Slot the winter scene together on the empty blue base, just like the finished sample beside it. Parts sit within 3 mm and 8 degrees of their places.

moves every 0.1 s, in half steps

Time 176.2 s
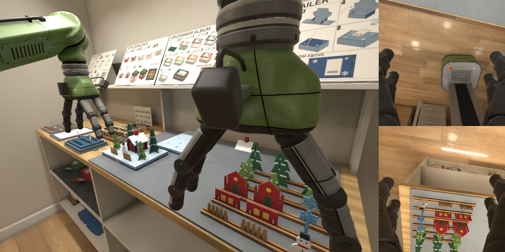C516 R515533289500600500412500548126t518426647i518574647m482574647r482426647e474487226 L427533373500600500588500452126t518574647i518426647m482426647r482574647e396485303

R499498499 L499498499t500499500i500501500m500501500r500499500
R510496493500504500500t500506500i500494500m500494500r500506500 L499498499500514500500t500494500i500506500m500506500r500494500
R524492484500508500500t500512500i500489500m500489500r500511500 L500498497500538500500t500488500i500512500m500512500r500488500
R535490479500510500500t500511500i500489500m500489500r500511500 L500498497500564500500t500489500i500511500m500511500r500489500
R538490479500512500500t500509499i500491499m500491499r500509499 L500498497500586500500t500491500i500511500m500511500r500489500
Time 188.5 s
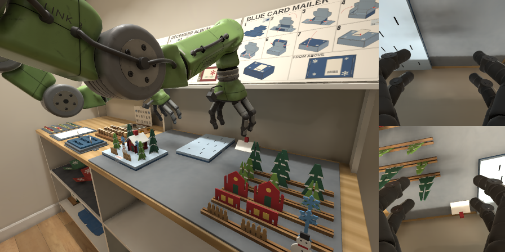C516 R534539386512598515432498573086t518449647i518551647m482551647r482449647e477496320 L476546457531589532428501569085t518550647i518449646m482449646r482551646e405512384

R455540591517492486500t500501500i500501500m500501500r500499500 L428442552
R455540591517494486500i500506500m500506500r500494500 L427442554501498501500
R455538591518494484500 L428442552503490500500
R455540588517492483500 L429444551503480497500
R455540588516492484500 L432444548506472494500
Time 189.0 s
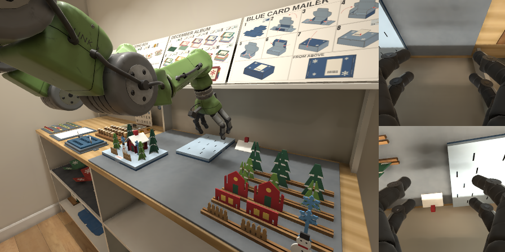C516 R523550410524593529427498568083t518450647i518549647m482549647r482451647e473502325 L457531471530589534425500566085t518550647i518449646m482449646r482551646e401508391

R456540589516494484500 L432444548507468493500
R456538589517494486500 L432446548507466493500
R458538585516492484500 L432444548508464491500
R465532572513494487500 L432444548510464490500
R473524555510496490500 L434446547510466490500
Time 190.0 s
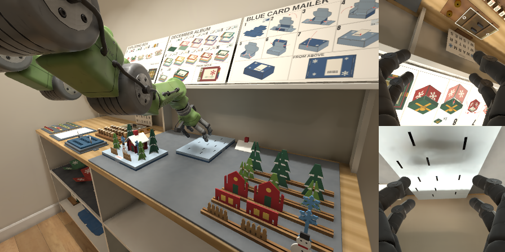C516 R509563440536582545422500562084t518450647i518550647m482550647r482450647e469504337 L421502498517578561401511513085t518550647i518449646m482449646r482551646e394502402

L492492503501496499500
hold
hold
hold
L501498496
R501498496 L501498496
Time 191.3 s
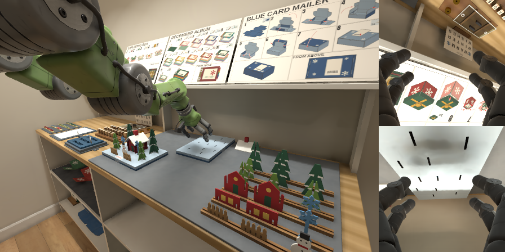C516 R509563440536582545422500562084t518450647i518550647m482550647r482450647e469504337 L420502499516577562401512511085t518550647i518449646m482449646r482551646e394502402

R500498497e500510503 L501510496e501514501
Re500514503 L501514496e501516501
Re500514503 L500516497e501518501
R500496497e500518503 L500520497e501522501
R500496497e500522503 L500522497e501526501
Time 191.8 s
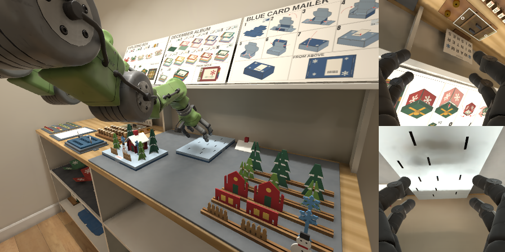C516 R509563440536582545422500562084t518450647i518550647m482550647r482450647e469508337 L420507499516577562401512511085t518550647i518449646m482449646r482551646e394506402

Re500524503 L500526497e501530501
Re501524504 L500530497e501532501
Re501522504 L500532497e500534500
Re501522504 L500536497e500534500
Re500522506 L500536497e500534497
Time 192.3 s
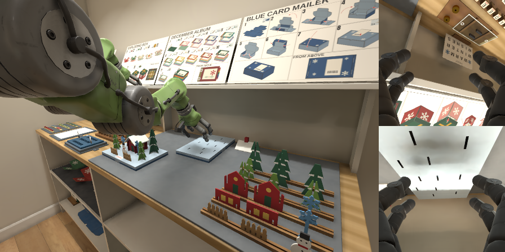C516 R509563440536582545422500562084t518450647i518550647m482550647r482450647e469515336 L420515499516577562401512511085t518550647i518449646m482449646r482551646e394515402

Re500522506 L501532496e500532500
Re501522507 L501530496e500530500
Re501522507 L500526497e501528501
Re501520507 L500526497e500528503
Re501518507 L500524497e500528503
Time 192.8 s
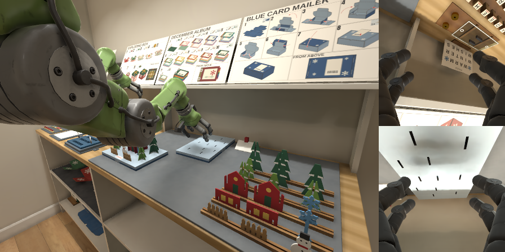C516 R509563440536582545422500562084t518450647i518550647m482550647r482450647e469521337 L420524499516577562401512511085t518550647i518449646m482449646r482551646e394523402

Re501518507 L500522497e501526501
R500498497e501518507 L500524497e500524500
Re501516507 L500522497e500522500
Re501514507 L500520497e500522500
Re501512507 L500516497e501520501
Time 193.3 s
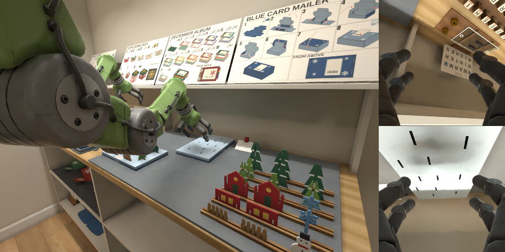C516 R509563440536582545422500562084t518450647i518550647m482550647r482450647e469526338 L420531499516577562401512511085t518550647i518449646m482449646r482551646e394530402

Re501512507 L501516496e501520501
Re501512507 L501516496e501520501
Re501512507 L500518497e501520501
Re501512507 L500516497e500518500
Re501510507 L500516497e500516500
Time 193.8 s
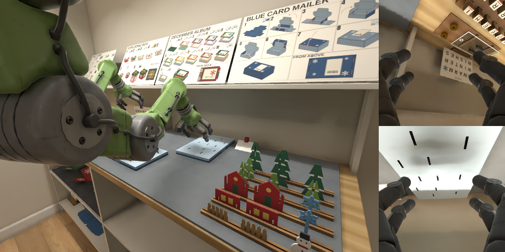C516 R509563440536582545422500562084t518450647i518550647m482550647r482450647e469529339 L420536499516577562401512511085t518550647i518449646m482449646r482551646e394535402

Re501508507 L500514497e500516500
Re501508507 L500512497e501514501
Re501508507 L500510497e501514501
Re501508507 L500510497e501514501
Re501508507 L500512497e500514500
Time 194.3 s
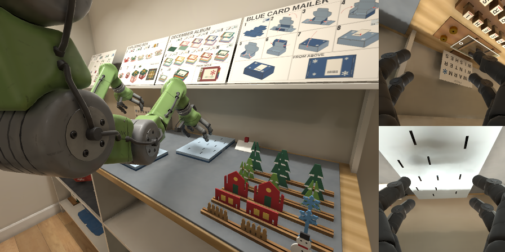C516 R509563440536582545422500562084t518450647i518550647m482550647r482450647e470532339 L420540499516577562401512511085t518550647i518449646m482449646r482551646e394539402

Re501508507 L500510497e500512500
Re500506506 L500510497e500512500
Re500506506 L500508497e501510501
Re500506506 L500508497e500510500
Re500504506 L500508497e500510500
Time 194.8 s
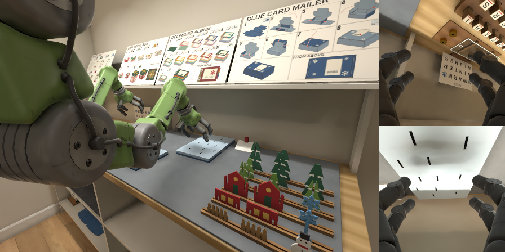C516 R509563440536582545422500562084t518450647i518550647m482550647r482450647e470534340 L420543499516577562401512511085t518550647i518449646m482449646r482551646e394542402

Re500504506 L500508497e501510501
Re500506506 L500506497e501510501
R500500497e500506506 L501506496e501510501
Re500504506 L501508496e501510501
Re500504506 L500508497e501508501
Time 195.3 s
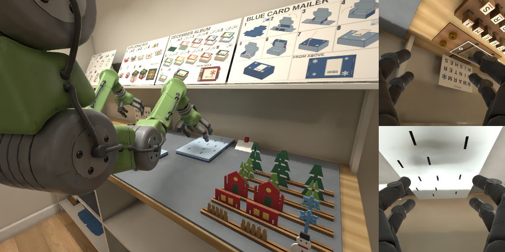C516 R509563440536582545422500562084t518450647i518550647m482550647r482450647e470535340 L420546499516577562401512511085t518550647i518449646m482449646r482551646e394545402

Re500504506 L500506497e500506500
Re501504504 L500504497e501506501
Re501504504 L500506497e501508501
Re501504504 L500506497e501508501
Re500504506 L500506497e501506501
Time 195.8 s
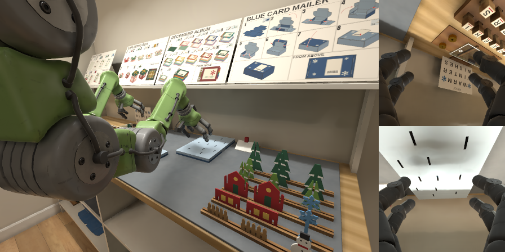C516 R509563440536582545422500562084t518450647i518550647m482550647r482450647e470537341 L420548499516577562401512511085t518550647i518449646m482449646r482551646e394547402

Re500504506 L500504497e501506501
Re501502504 L500504497e501506501
Re501502504 L500502497e501506501
Re501502504 L500504497e501506501
Re501502504 L500504497e501506501
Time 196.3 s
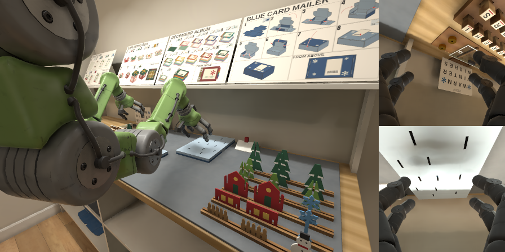C516 R509563440536582545422500562084t518450647i518550647m482550647r482450647e470538341 L420549499516577562401512511085t518550647i518449646m482449646r482551646e394548402

Re501502504 L501504499e500506500
Re501502504 L500504497e500504500
Re501502504 L500502497e500504500
Re501502504 L500500497e501504501
Re501502504 L500502497e501504501
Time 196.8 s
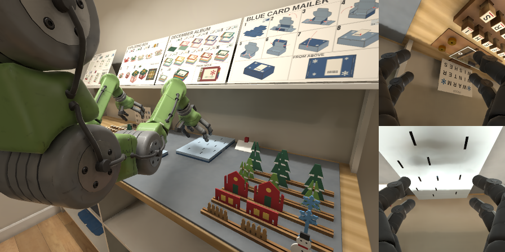C516 R509563440536582545422500562084t518450647i518550647m482550647r482450647e470539341 L420551499516577562401512511085t518550647i518449646m482449646r482551646e394550402

Re501502504 Le500504500
Re501500504 L500502497e500504500
Re501500504 L500502497e501504501
Re501502504 L500502497e501504501
Re501502504 L500502497e501504501
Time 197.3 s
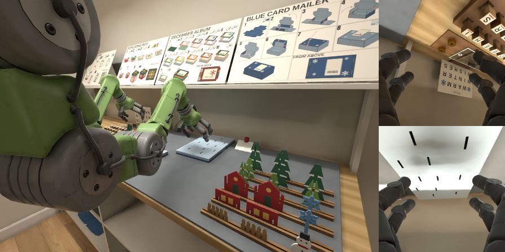C516 R509563440536582545422500562084t518450647i518550647m482550647r482450647e470539342 L420552499516577562401512511085t518550647i518449646m482449646r482551646e394551402

Re501502504 L500502497e501504501
R500500497e501502504 L500502497e501504501
Re501502504 L501502499e501504501
L503502497e501510504
L501510496e501518504
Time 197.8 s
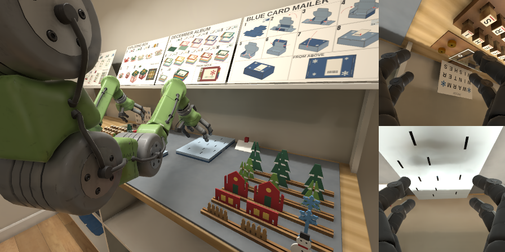C516 R509563440536582545422500562084t518450647i518550647m482550647r482450647e470540342 L420553499516577562401512511085t518550647i518449646m482449646r482551646e394552402

L500518497e500522503
L500518497e501520501
L500512497e501516501
L500508497e500512500
L500506497e500508500
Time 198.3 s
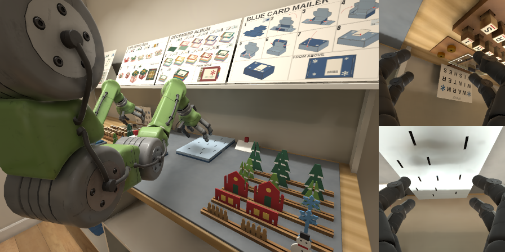C516 R509563440536582545422500562084t518450647i518550647m482550647r482450647e471543343 L420557499516577562401512511085t518550647i518449646m482449646r482551646e394557402

hold
hold
R500500497
hold
hold
R520496523507498493500
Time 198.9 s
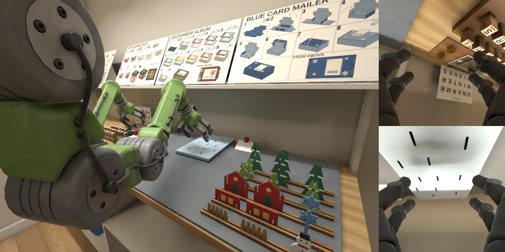C516 R510563441536581546422500562084t518450647i518550647m482550647r482450647e471543343 L420558499516577562401512511085t518550647i518449646m482449646r482551646e394558402

R543494548516498487500
R558494566521496484500
R564496575524496482500
R565502579521496484500
R567508578517496489500
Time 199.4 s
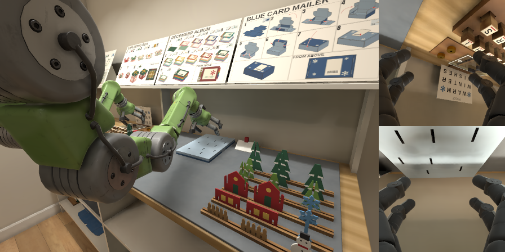C516 R526563461544568559420501560084t518450647i518550647m482550647r482450647e475543351 L420558499516577562401512511085t518550647i518449646m482449646r482551646e394558402

R564516575511498491500
R561524572
R560526568
R552528561
R535526541
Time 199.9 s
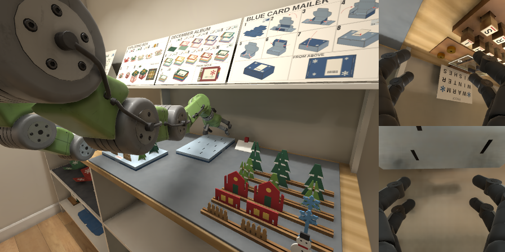C516 R540571480546565561420501559084t518450647i518550647m482550647r482450647e484529367 L420558499516577562401512511085t518550647i518449646m482449646r482551646e394558402

R518526518501500501500
R506524503500500503500
R497522492496500504500
R493516479494500506500
R487518465492502506500
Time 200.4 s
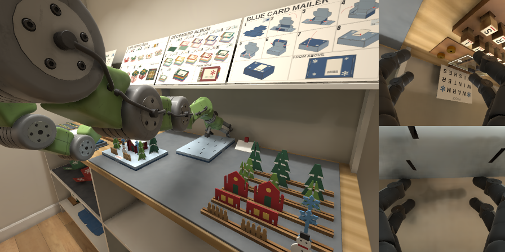C516 R542575480544567560420500560084t518450647i518551647m482550647r482450647e487524371 L420558499516577562401512511085t518550647i518449646m482449646r482551646e394558402

R482520448490504507500
R476524436490504507500
R473526434487504507500t502498499
R472526435486502509500t502497499
R467526439483500511500t503496499i500497500
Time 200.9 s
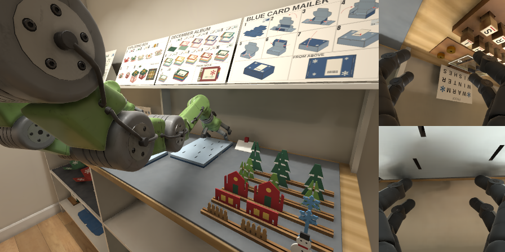C516 R536574468543572555422500562085t517452646i518553646m482550647r482450647e483535362 L420558499516577562401512511085t518550647i518449646m482449646r482551646e394558402

R462526442482500513500t503496500i500496500
R459526442480500514500t503495500
R457528444480500514500t503496500i500497500
R459528445480500514500e490504482 Le501502501
R457528444480500514500t504498500e491504483
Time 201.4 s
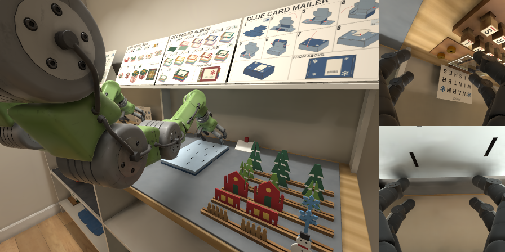C516 R528575456536582545422500562085t517448646i518549646m482550647r482450647e480537356 L420558499516577562401512511085t518550647i518449646m482449646r482551646e394558402

R457528441480500514500i500499501e489506480 Le501500501
R457528441480500514500
R457528444482502516500i500500501
R457530444482502516500t503500500
R455530444480500514500i500501500
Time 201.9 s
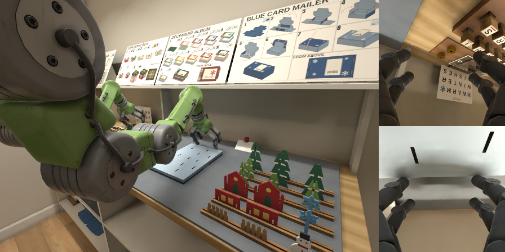C516 R519575444528589535422500562085t518448646i518549647m482550647r482450647e478538351 L420558499516577562401512511085t518550647i518449646m482449646r482551646e394558402

R457528446480500514500t503501500
R469526460484500513500
R482520476487502510500i500502500
R489504486
R490484487494500506500t501504500i500498500m500497500r500503500
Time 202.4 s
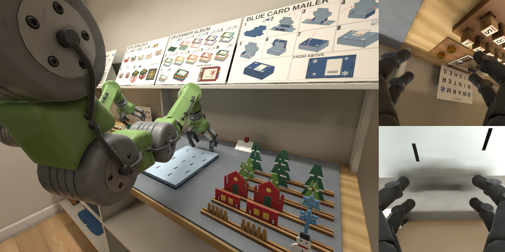C516 R515575439522594527422501562085t519448646i518550647m482550647r482450647e477536351 L420558499516577561401512511085t518550647i518449646m482449646r482551646e394558402

R479472470494494503500t500510500i500492500m500491500r500509500
R466468449496486501500t499513500i500488500m500488500r500512500
R453476428494480503500i500488500m500488500r500512500
R446480415490476504500t499506500i500488500m500488500r500512500e476502439 Le501502501
R443484410487474504500t500508500i500488500m500488500r500512500e474498435 Le501504501
